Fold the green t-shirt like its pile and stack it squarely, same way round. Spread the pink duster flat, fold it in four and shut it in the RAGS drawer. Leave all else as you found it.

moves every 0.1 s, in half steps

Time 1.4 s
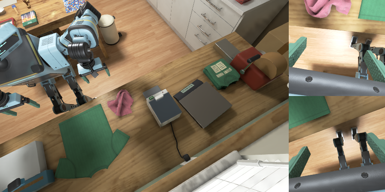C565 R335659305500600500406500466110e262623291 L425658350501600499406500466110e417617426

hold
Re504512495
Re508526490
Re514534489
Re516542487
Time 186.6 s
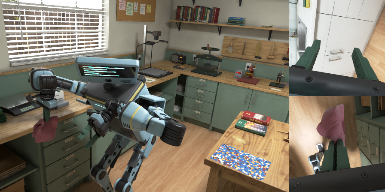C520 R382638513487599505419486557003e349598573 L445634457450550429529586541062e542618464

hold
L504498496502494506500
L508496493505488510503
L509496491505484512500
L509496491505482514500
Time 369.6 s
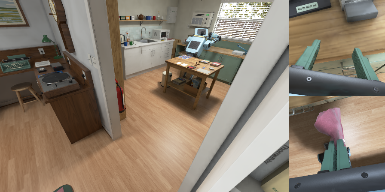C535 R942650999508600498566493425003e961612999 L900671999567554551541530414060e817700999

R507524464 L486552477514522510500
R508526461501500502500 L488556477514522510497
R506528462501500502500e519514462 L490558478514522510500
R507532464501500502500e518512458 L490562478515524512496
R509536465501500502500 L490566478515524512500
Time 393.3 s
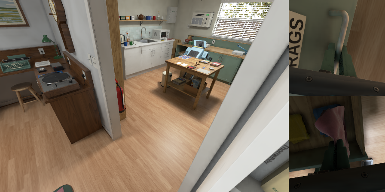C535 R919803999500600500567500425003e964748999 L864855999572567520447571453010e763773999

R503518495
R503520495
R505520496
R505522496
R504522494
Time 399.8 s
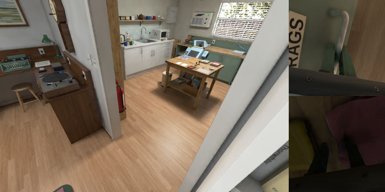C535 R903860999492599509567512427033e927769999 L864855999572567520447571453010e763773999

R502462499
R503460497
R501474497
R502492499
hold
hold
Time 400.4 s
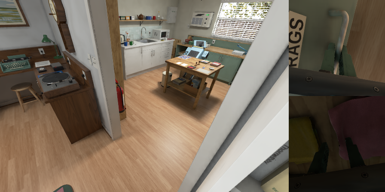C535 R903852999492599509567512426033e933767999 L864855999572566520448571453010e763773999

R501484496499500503506
R501468491497500505513
R505458490495502504500
R504456488493502504509
R505452484494500506500
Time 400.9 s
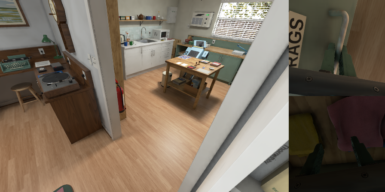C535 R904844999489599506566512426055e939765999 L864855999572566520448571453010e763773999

R506450481494500506510
R506448481492500507500e528490489
R504446482492500507511
R505444477490500508500
R504444475490498508510
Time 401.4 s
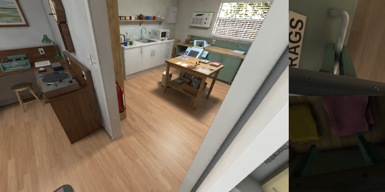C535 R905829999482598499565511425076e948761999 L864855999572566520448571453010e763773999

R504446473488498508500
R503448472488500508509
R502450470488500508500
R502450470487498506508
R501454470489498506500
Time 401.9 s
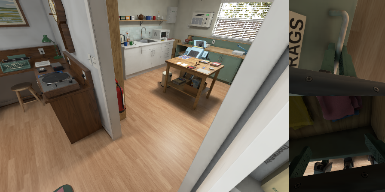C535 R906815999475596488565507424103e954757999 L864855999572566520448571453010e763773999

R499458473492500507507
R500464475492500507500
R499470477491500505500
R499482485
hold
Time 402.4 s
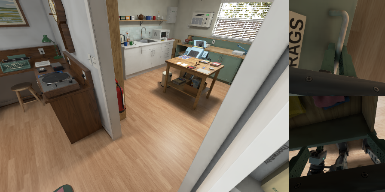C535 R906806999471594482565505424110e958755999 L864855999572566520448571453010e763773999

hold
hold
R503516501499498498487
R504532501500498494471
R506540500499498490500
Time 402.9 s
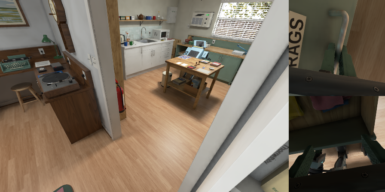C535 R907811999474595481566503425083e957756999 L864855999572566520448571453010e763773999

R509542501501498489472
R511548501501498489500
R509550501500498487474
R509552501500498487500
R509556501500496487472
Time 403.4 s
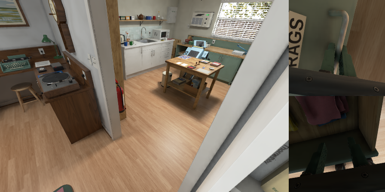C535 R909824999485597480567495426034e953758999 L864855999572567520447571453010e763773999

R509558501499496485500
R507558502499498485483
R509558501500498487500
R506558500501498491500
R504558501502500493500
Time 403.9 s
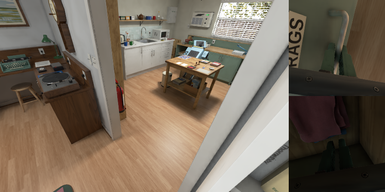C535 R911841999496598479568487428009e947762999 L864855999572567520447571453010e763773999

R505556503502500493500
R505554503502498493500
R503550501502500493491
R503548501501500496500
R503544501501500496500
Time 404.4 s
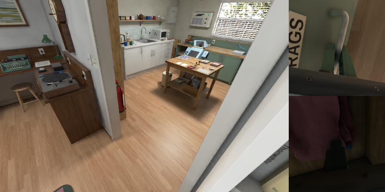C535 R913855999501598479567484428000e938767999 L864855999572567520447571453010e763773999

R503540501
R501532502501500497500
R500520500501498497500
hold
hold
hold
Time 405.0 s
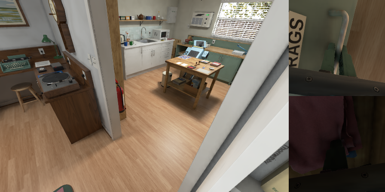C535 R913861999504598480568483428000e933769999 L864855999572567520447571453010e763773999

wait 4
R500502500
hold
hold
R502500499
R501500497
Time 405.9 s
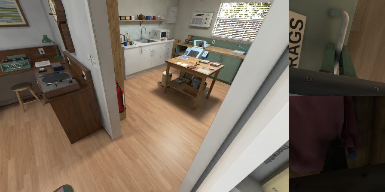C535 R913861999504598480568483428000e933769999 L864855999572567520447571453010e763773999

R503500495
R506502494
R506500494
R506500494
R506500494
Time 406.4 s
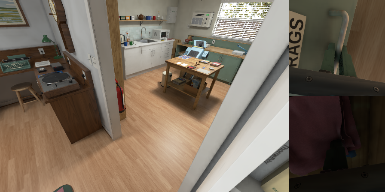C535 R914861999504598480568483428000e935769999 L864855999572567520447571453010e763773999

R506500494
R506500494
R504500494
R503500495
hold
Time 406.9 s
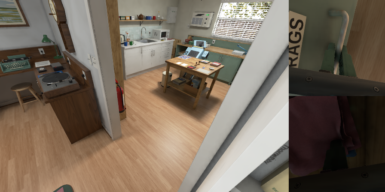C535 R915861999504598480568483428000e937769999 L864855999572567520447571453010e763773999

R501502497
hold
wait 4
R500484500500502500500
R500468500500502500510
R500458500500502500508
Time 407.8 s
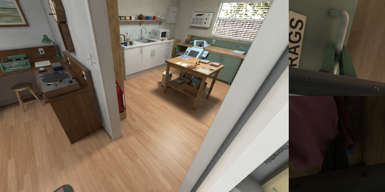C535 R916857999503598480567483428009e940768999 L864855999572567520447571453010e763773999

R496454501501502502518
R496450501500500506500
R494448502499500509529
R494444502499502509500
R492442501499502509540
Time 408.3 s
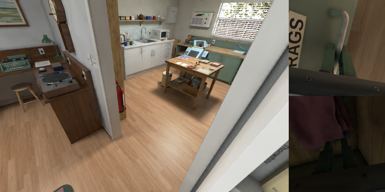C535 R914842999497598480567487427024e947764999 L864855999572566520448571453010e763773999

R491440499499500511533
R493440498499500511533
R493440498499502511500
R492440496499502511518
R492438494500502513500
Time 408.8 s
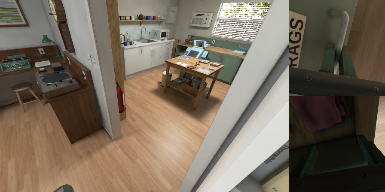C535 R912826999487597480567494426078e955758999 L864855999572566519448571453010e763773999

R493442492500502513513
R493444492500502513500
R493446492499502511510
R493448492499502511500
R495454491499502511509
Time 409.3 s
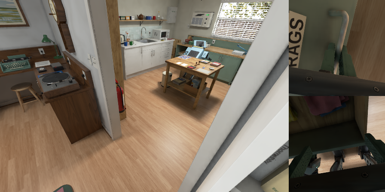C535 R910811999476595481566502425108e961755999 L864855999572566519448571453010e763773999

R495458491499502511500
R496464493501502508500
R497478497
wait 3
L497494491
L500494494
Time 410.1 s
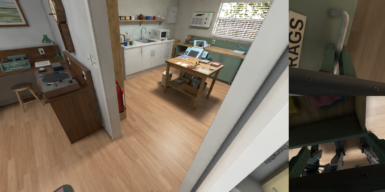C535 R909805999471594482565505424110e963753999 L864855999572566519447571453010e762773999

L506494498
L511494502
L523494511
L532494521
L545494533
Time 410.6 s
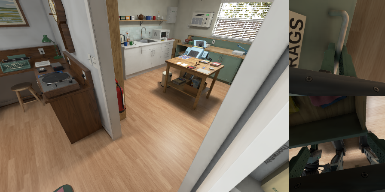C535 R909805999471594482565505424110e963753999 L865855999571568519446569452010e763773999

L553494539
L556494542
L562494547
L567494549
L570494552
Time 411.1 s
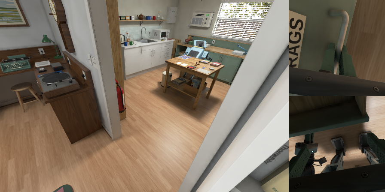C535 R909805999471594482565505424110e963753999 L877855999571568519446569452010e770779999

L570494552
L570494552
L570494552
L570494552
L568494551
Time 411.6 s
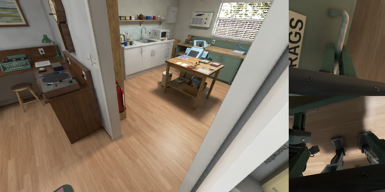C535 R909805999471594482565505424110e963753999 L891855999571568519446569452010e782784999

L567494547
L564494546
L561494545
L558494542
L555494538
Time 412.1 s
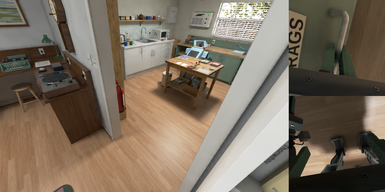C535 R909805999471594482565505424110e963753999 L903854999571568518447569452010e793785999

L552494535
L549494532503500497500
L542494526
L537494523
L534494520
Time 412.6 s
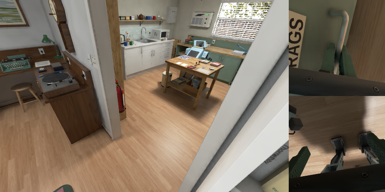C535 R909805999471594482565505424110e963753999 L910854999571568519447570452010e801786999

L534494518
L528494514
L525494511
hold
hold
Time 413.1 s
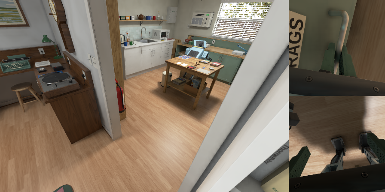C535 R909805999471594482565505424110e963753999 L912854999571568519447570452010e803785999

hold
L519494506
L522494508
L524494509
L525494511
L524494509
L524494509
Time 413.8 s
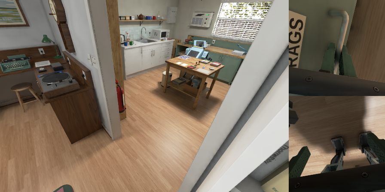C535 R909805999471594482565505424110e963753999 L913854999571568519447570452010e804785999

L524494509
L525494511
hold
L522494509
L524494509
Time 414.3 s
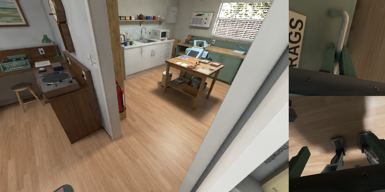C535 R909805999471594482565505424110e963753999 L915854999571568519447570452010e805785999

L525494511
L524494509
L524494509
L524494509
L524494509
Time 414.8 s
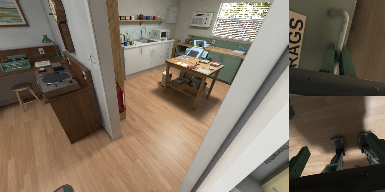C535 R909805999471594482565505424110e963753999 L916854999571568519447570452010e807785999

L524494509
L524494509
L524494509
L522494509
L522494509
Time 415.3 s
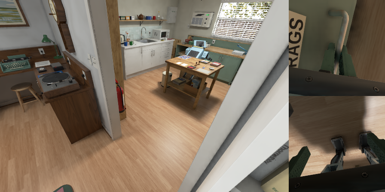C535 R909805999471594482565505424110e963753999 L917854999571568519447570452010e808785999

L524494509
L524494509
L524494509
L525494511
L527494512
L528494514
L530494515
L500502500500500500500
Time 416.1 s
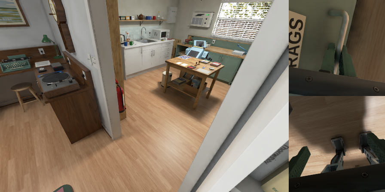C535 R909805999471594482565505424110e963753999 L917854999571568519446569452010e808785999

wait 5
L500500500
hold
hold
hold
hold
L500500500
hold
hold
hold
R501498497 L500500500500500500510
R503498495502500499500 L500500500500500500513
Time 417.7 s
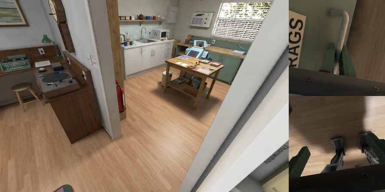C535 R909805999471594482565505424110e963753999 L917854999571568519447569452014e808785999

R505496490
R508492485504500499500 L498498501
R513490481506500498500 L496496499
R514488478506500498500 L494494500
R517488475506502498500 L491492499
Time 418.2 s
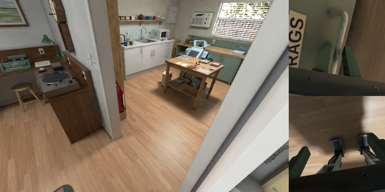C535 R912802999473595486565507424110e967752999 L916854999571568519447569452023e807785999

R518486471505502496500 L488486496
R519484468507500496500 L483482493
R519482468508500497500 L478480492500500500503
R520482466508500497500 L473478490
R522484465508500497500 L470474485500500500509
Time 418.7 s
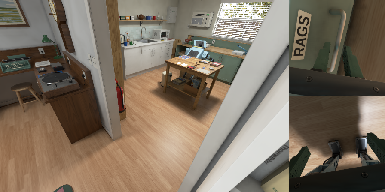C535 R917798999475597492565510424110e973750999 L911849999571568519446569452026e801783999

R522482465507500496500 L464470481
R520482466507502496500 L461468477500500500517
R520482466508502497500 L458464476
R520484466508500497500 L456464477500500500526
R521484468507500496500 L458464476
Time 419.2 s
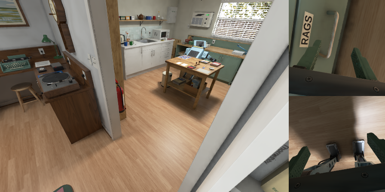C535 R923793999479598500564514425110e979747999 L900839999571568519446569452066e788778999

R518484471507500496500 L461466477500500500533
R516486473506500498500 L461470479
R515488476506500498500 L466472480500500500521
R512490479504500499500 L473476484
R509492484504500499500 L477480489
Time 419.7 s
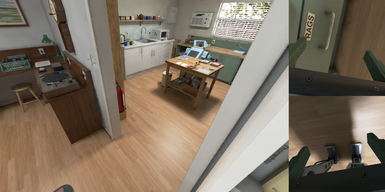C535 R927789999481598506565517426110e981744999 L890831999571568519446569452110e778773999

R507496489 L482486489
R504498492 L487490494
R501498497
hold
hold
L499500498
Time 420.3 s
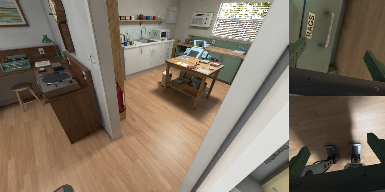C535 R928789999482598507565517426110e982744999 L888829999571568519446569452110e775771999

hold
hold
hold
hold
hold
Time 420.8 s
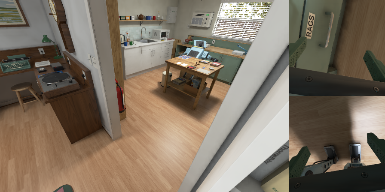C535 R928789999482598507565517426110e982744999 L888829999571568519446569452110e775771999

hold
hold
hold
hold
hold
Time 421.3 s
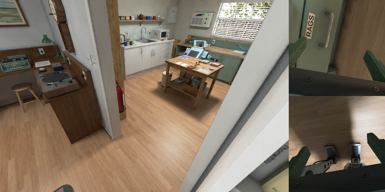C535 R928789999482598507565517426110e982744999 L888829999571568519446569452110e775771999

done
